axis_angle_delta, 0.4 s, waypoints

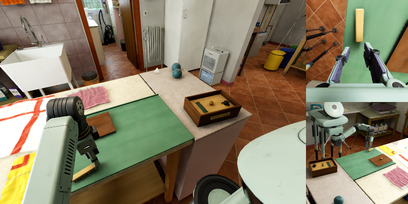R 560 268 83, 0 -1 -100, 99 16 0, 39. Base. Camera 204 181 567, 71 -34 -62, -45 -89 -3

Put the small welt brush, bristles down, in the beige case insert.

position: -0.3 5.7 -0.6; rotation: 0.95 -0.30 -0.08 0.4
base: 0.0 0.0 0.0
